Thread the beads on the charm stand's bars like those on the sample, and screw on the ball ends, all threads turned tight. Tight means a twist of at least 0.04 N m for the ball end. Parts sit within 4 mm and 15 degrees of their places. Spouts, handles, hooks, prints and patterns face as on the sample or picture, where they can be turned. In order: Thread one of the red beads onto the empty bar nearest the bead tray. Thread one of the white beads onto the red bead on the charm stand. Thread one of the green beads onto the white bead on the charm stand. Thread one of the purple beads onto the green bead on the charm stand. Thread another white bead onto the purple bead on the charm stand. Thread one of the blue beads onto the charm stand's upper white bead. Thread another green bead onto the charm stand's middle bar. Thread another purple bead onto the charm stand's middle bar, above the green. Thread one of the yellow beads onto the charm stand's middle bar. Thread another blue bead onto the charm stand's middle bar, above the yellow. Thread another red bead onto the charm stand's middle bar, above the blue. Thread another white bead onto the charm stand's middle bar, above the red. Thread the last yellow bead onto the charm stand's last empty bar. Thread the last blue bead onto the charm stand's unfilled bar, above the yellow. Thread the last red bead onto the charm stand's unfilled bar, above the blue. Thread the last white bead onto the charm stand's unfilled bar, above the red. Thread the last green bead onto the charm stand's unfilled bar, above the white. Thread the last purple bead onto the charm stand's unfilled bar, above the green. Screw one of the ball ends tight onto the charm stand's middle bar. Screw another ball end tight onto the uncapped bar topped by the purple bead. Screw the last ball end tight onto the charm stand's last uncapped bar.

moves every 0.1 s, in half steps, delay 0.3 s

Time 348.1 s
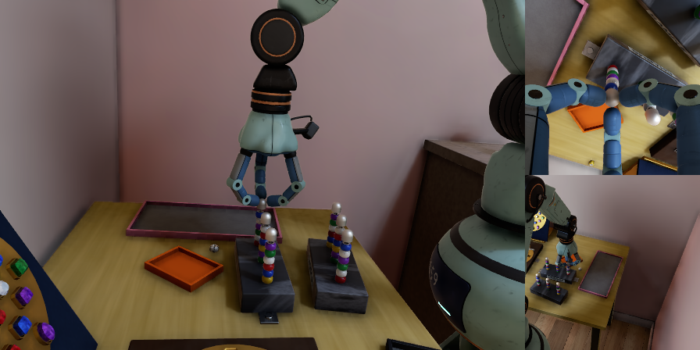C516 R505555392500600501532501405015t500484633i514508632m486508633e560426392

R500500500500390500500
R500500500500414500500t500505500i496498501m505498500
R500502500500458500500
Rt500505500i496498500
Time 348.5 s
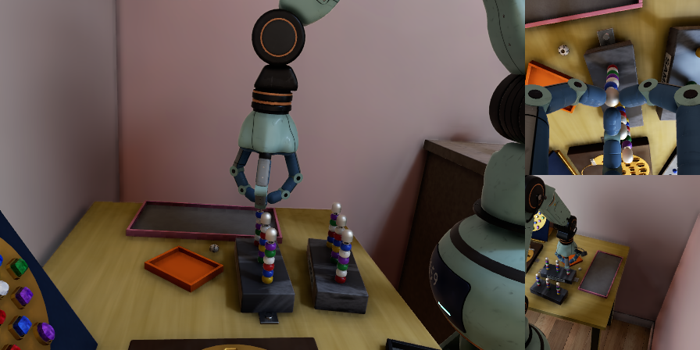C516 R505555392499600500591501460015t500484633i514508632m486508633e560426392

R500502500t500500499i495497500m505497500
Rt500502498i498499498m502498498
Rt500504497i495497496m505497496
Rt500507496i493496494m507496494
Rt500505497i495497496m506497495
